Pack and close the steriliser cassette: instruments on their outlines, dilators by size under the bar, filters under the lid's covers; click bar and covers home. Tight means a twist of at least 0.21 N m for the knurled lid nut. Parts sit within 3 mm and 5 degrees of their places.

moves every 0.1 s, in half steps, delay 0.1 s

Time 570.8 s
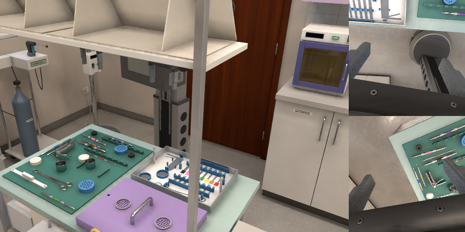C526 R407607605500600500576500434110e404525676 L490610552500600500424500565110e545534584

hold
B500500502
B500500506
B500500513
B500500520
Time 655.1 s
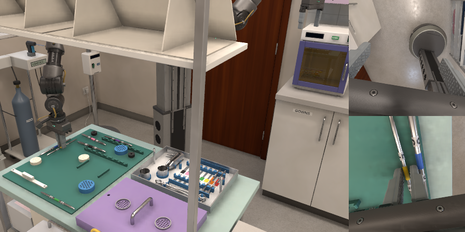C526 R376687558500600500415500553012e379563589 L658565632500600500417500444110e640490694

R500500500500500500488
hold
hold
hold
hold
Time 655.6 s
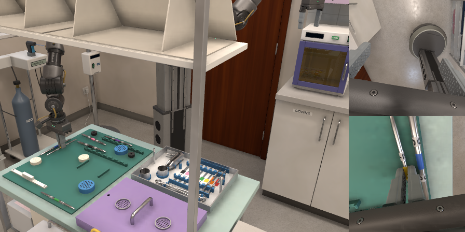C526 R376687558500600500415500553005e379563589 L657565632500600500417500444110e640490694

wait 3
R500482500
R500462500
R502432501
R507414500
R530406492e499442533
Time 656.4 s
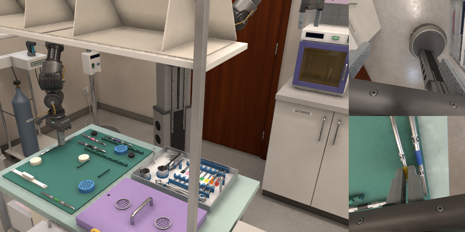C526 R376681558500600500415500553005e379558591 L657565632500600500417500444110e640490694

R558414479
R591446466
R610478460
R621498455
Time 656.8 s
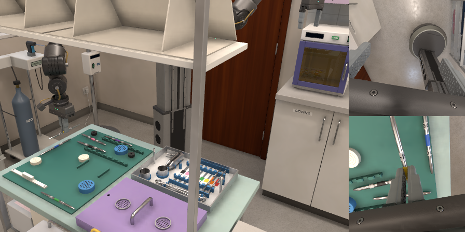C526 R385665555500600500415500553005e379549595 L657565632500600500417500444110e641489694

R621500455e512526430
R623500456e516532424
R622500457
R622500457
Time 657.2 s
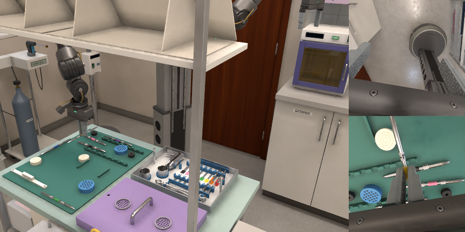C526 R408665546500600500415500553005e381553582 L657565632500600500417500444110e641489694

R622498457
R620500456
R622500457
R620500456
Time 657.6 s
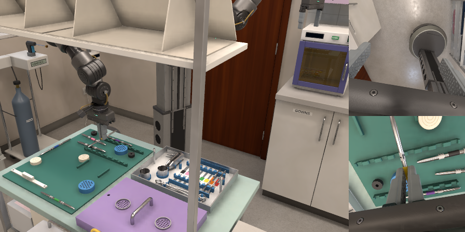C526 R431665538500600500415500553005e388560563 L658565632500600500417500444110e640490694

R622500457e579536392
R622500457e590530394
R622500457
R620500456
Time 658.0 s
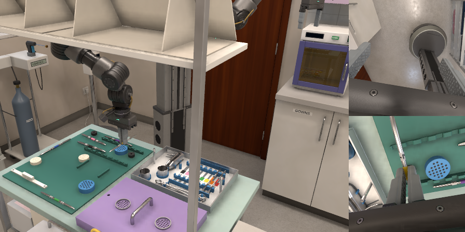C526 R454665530500600500415500553005e402567543 L657564632500600500417500444110e641489694

R622498457
R622500457
R622500457
R619500458
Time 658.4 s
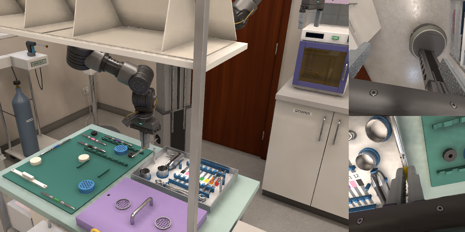C526 R476665521500600500415500553005e421571527 L658565632500600500417500444110e641489694

R620498459e617504450
R620498459e624488454
R622498457e624484461
R620498456
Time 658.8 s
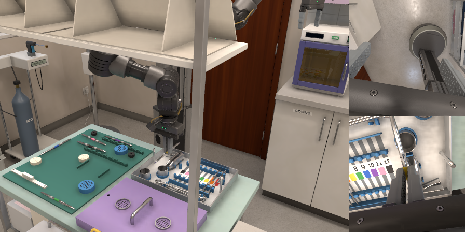C526 R499665513500600500415500553005e444572517 L657565632500600500417500444110e641489694

R620500456
R617506457
R609518461
R583544472
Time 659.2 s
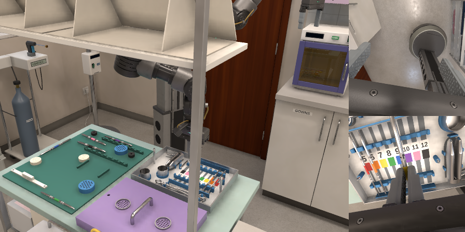C526 R522665505500600501415500553005e467572513 L658565632500600500417500444110e640489694

R553568483
R520570492
R505552496
R496528499
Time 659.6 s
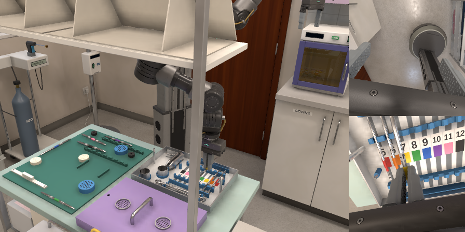C526 R534675501500600501415499553005e482579514 L658565632500600500417500444110e640489694

hold
R497502501
hold
hold
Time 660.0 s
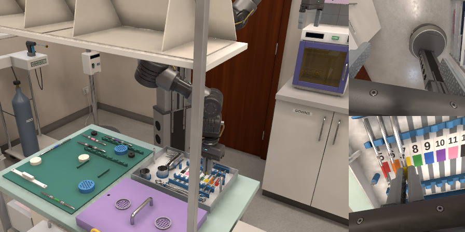C526 R534679501500600500415500553005e482581514 L657565632500600500417500444110e641489694

R500510500
R500518500
R499524502
R500522500
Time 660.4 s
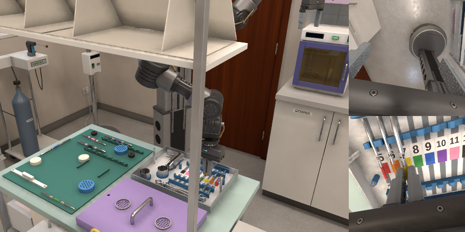C526 R534681501500600500415500553005e482582515 L658565632500600500417500444110e641489694

R500518500
R500512500
R502506501
hold
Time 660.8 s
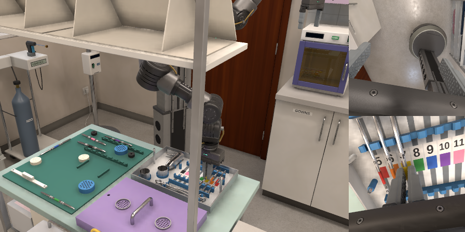C526 R534684501500600500415500553005e483585515 L658565632500600500417500444110e641489694

hold
hold
R500500500500500500510
R500500500500500500505
hold
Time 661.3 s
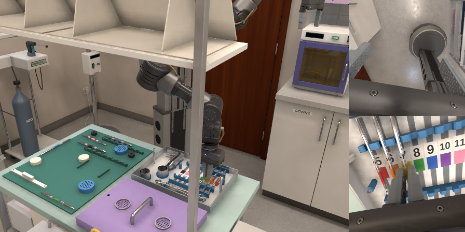C526 R534685501500600500415500553005e483585515 L658565632500600500417500444110e641489694

hold
hold
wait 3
R499484502
R499466502
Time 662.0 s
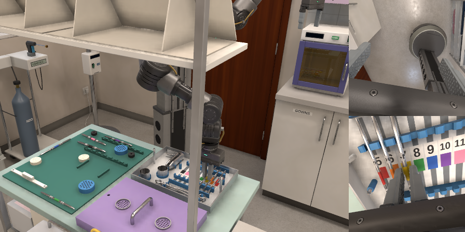C526 R534685501500600500415500553010e483585515 L658565632500600500417500444110e641489694

R498436499e488456489
R489420498502502501500
R464416489500512500500
R431430484500522500503
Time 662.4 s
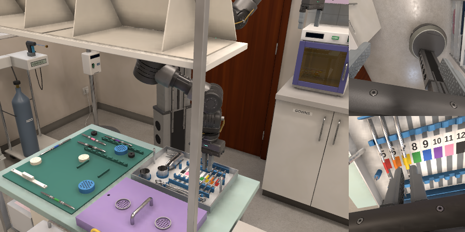C526 R533672500500600500416500554010e481578514 L658565632500600500417500444110e641489694

R401458475500532500500
R386484472502538501505
R380502470502540501500
R381504472500540500500
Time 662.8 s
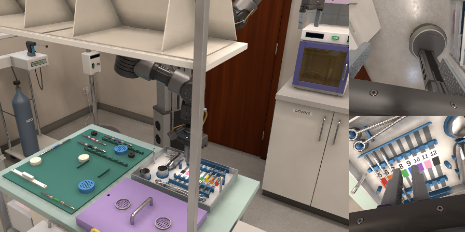C526 R514665496500600500429500570015e464573513 L657565632500600500417500444110e641489694

R383502473500540500500
R380502473500540500504e408490521
R381500472500538500500
R380502470500538500500
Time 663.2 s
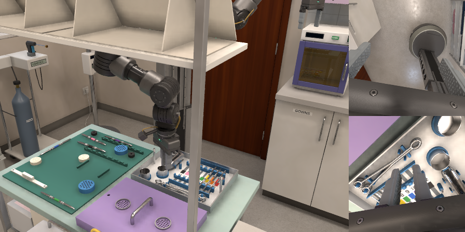C526 R492666491500600500450500586019e445572516 L658565632500600500417500444110e641489694

R380502470500540500500
R380504470500540500504
R381502472500540500500
R381502472500540500500
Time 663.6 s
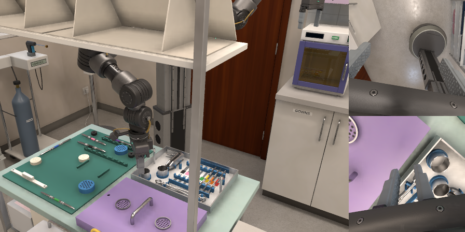C526 R469666485501600500474500596023e431571522 L657565632500600500417500444110e641489694

R381500472500540500500
R380500470499540502504
R381502472499538502500
R381504472500538500500
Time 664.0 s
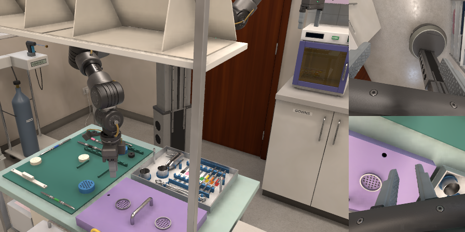C526 R447666480500600500500500600027e421571527 L658565632500600500417500444110e641489694

R381502472500538500500e486494510
R380502470500540500504
R381500469499540502500
R383502473501540503500
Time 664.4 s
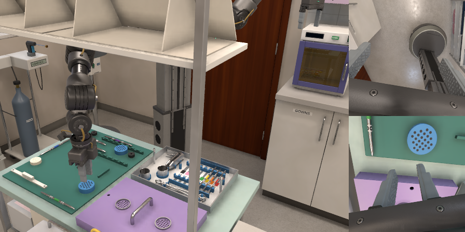C526 R424667475501600500525500597031e418570529 L657565632500600500417500444110e641489694

R392502474501536503500
R405506479500532500500e571546464
R430502481499524502500e574550471
R450498485499516502503
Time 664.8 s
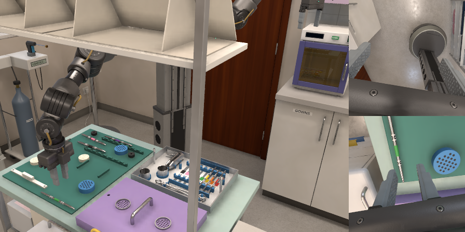C526 R404668471501600501547499588031e426576525 L657565632500600500417500444110e641489694

R475496490499508502500
hold
hold
hold
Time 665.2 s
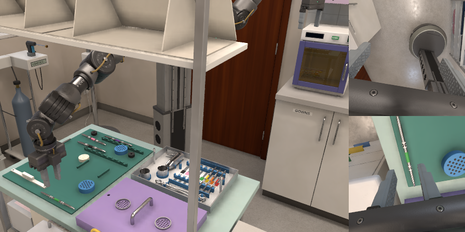C526 R399667469500600500551500586034e433582523 L658565632500600500417500444110e641489694

hold
hold
hold
hold
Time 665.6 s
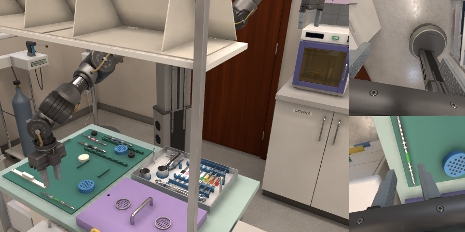C526 R399668469500600500551500586034e433582523 L658565632500600500417500444110e641489694

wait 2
R500510500e500510500 L500510500e502510501
R500526500e500526500 L500524500e502526501
R500538500e500538500 L500538500e500538500
R501534498e500536500 L500536500e498536499
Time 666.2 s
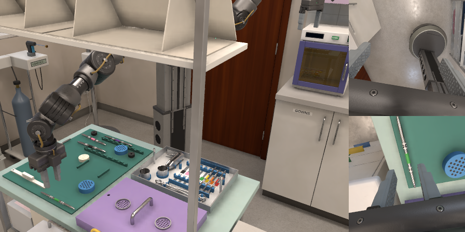C526 R399670469500600500551500586034e433584523 L657567632500600500417500444110e641491694

R498520499 L500522500
hold
R499500502
hold
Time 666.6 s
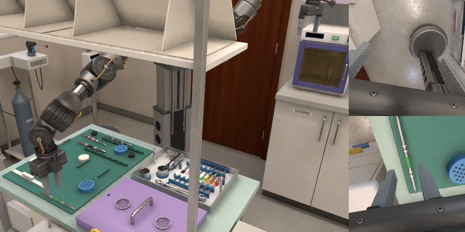C526 R399674469500600500551500586034e433588523 L657571632500600500417500444110e641496694

L502500501
hold
R501504498500500500486
R504516498
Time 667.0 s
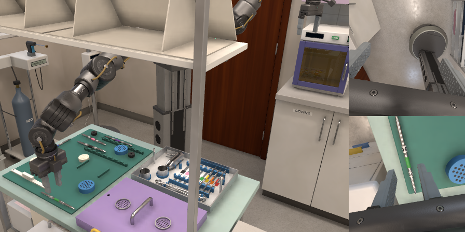C526 R399674469500600500551500586034e433588523 L658571632500600500417500444110e641496694

R507532497
R506550499
R504556498
R503548499
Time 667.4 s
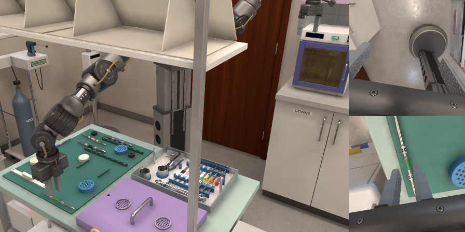C526 R400679468500600500551500586020e435592523 L658571632500600500417500444110e641496694

R500534500
R500520500
hold
R500502500
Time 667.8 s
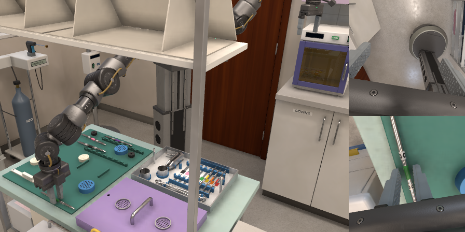C526 R400687468500600500551500586020e436598525 L658571632500600500417500444110e641496694

hold
R500500500500500500479
hold
R500500500
hold
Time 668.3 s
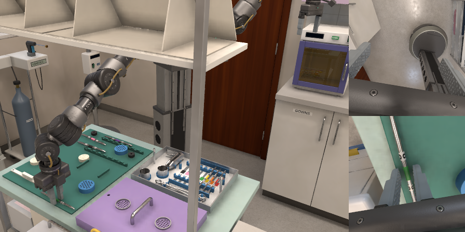C526 R400687468500600500551500586015e436599525 L658571632500600500417500444110e641496694

L500500500
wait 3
R500498500 L500498500
R500486500e500488500 L500486500e500488500
R500472500e500472500 L500472500e500472500
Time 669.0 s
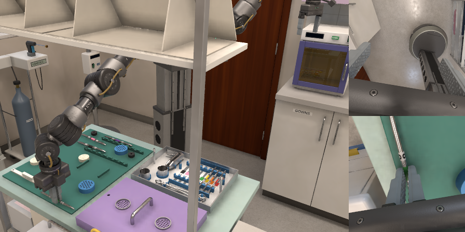C526 R400687468500600500551500586007e436599525 L658571632500600500417500444110e641496694

R500462500e500462500 L500462500e500462500
R499468502e500468500 L501470503e500468500
R499482502 L501484503e502484501
hold
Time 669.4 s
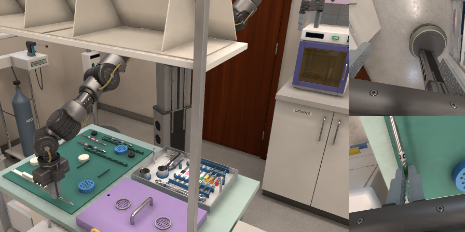C526 R400681468500600500551500586007e436593525 L658565632500600500417500444110e641490694

hold
R501496498
R500482500
R502464501
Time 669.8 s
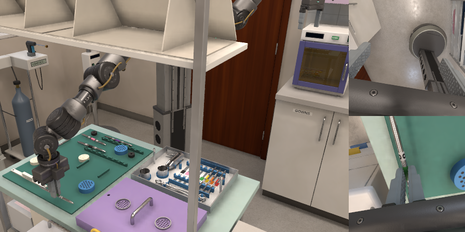C526 R400681468500600500551500586007e436593525 L658565632500600500417500444110e641490694

R508438503500498500500
R520424506500494500500
R537438516503488499500e454424503
R552462519503482499500e429436522
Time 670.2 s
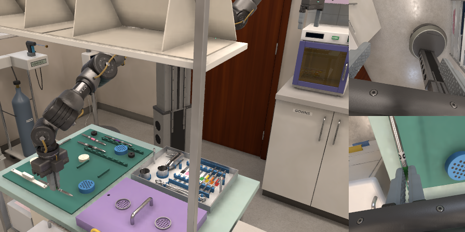C526 R401671468500600499550501586007e434584523 L657565632500600500417500444110e641490694

R558476518502478501500
R562480516500478500500
R582488522500472500500
R604494528499466497500
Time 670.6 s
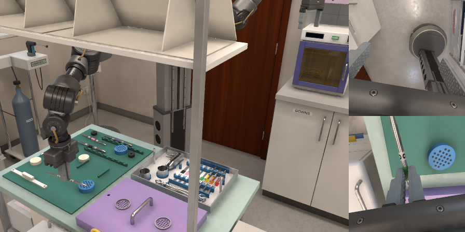C526 R411666471499600500539500592007e421574527 L657565632500600500417500444110e641490694

R621498532499460497500
R624500535501458498500
R622500535501458498500
R620500534501458498500
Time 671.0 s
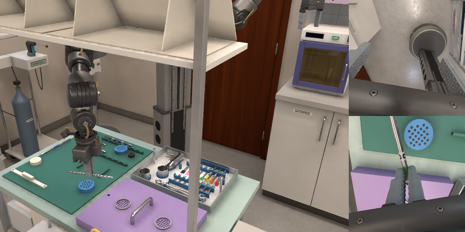C526 R432665477500600500516500599007e417572530 L658565632500600500417500444110e641490694

R620500534501458498500e528498480
R622500535500458500500
R623500533500458500500
R622500535500458500500
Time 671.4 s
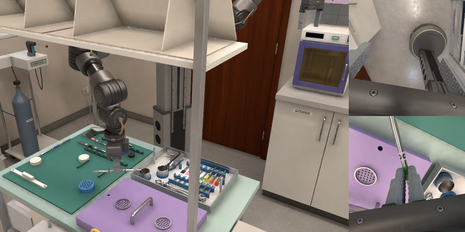C526 R455665483500600500488500599007e421572527 L657565632500600500417500444110e641490694

R620500534501460498500
R620500534501460498500
R620500534503458499500
R622500535500458500500e587498465
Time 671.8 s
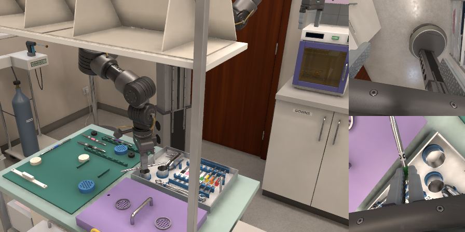C526 R478665489500600500462500593007e432574522 L658565632500600500417500444110e641490694

R621498532500458500500e593488467
R620498534500460500500e598490470
R620498534500458500500
R620502534500458500500e602498483
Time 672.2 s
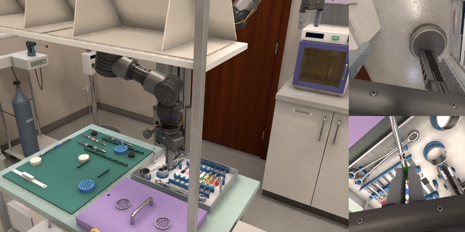C526 R501665495500600500438500579007e449573515 L658565632500600500417500444110e641489694

R618508533501460498500e612492485
R608520530501464498500
R582546522500472500500
R549566514498482499500
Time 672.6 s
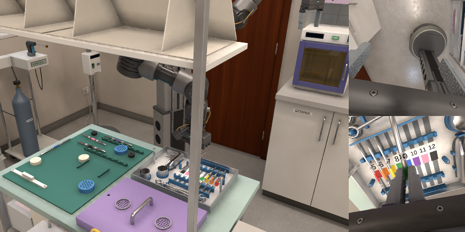C526 R523667502500600501420500560007e469573512 L658565632500600500417500444110e641490694

R520568506
R506550502
R498526499
R497510501500500500500
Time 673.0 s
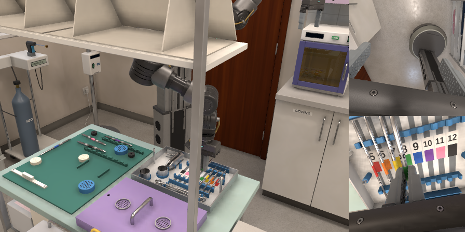C526 R530678503500600501415500553007e477580514 L658565632500600500417500444110e641490694

hold
hold
hold
R500508500
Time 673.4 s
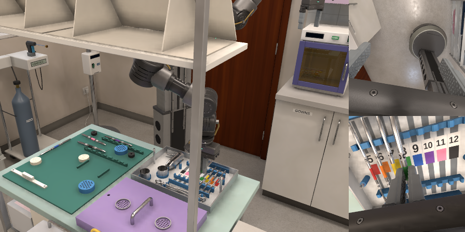C526 R529679504500600501415500553007e477581514 L658565632500600500417500444110e641490694

R500516500
R499524502
R500522500
R500516500
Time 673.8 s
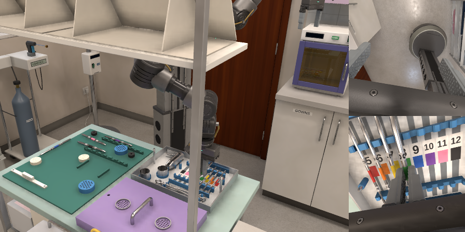C526 R529682504500600501415500553007e478582514 L658565632500600500417500444110e641490694

R500510500
R500506500
hold
hold
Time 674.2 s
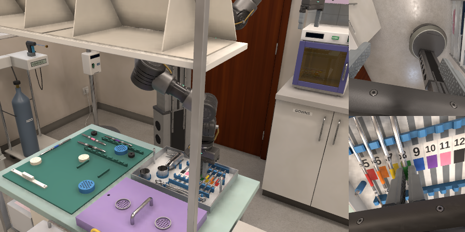C526 R530685504500600501415500553007e478584515 L658565632500600500417500444110e641490694

hold
R500500500500500500510
R500500500500500500504
hold
hold
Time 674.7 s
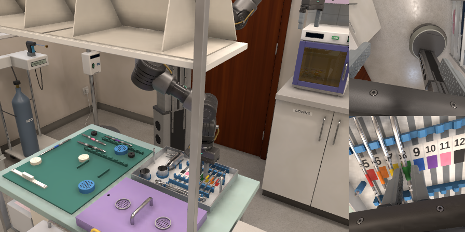C526 R529685504500600500415500553014e479584515 L658565632500600500417500444110e641490694

hold
hold
R500484500
R499464502
R497432501
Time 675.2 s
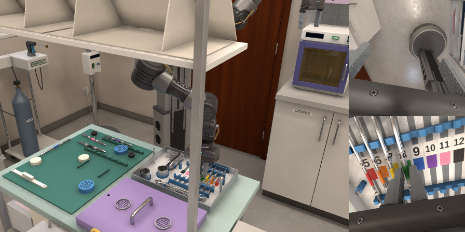C526 R530683503500600500415500553011e478584515 L658565632500600500417500444110e641490694

R491414503501500498503
R459414513
R424434525
R394464534
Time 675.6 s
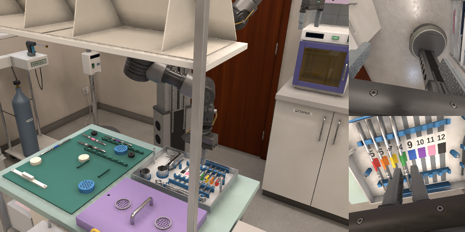C526 R525668505501600500415500553014e472575513 L658565632500600500417500444110e641490694

R382488538
R378502540
R377504541502500501504
R380502541
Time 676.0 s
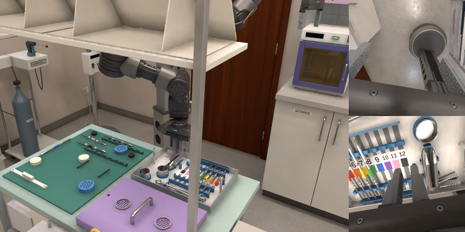C526 R503665512501600500415501553018e450573515 L657565632500600500417500444110e641490694

R378502543
R380502541499500502500
R378502540499500502503
R376502539
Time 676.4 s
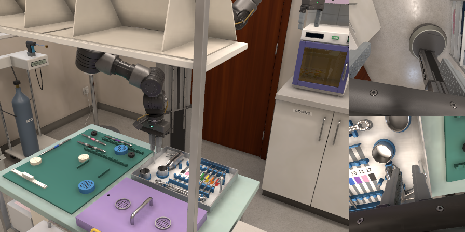C526 R481666520500600500415500553021e428572523 L658565632500600500417500444110e641490694

R378502540
R380504541
R380502541500500500503
R380502541
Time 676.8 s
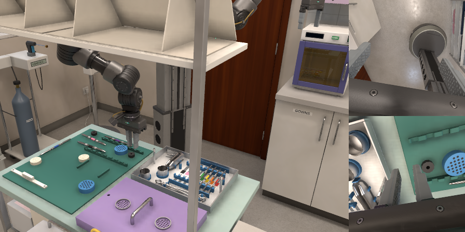C526 R458667528500600500415500553024e408569537 L658565632500600500417500444110e641490694

R380502541
R380502541
R378502540500500500504e435468606 Le502500501
R379502538e443468607
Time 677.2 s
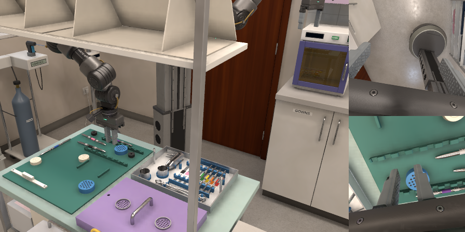C526 R435667536500600500415500553028e392563556 L658565632500600500417500444110e641490694

R381502539e452472605
R380502541e462472598
R380500541500500500503
R380502541
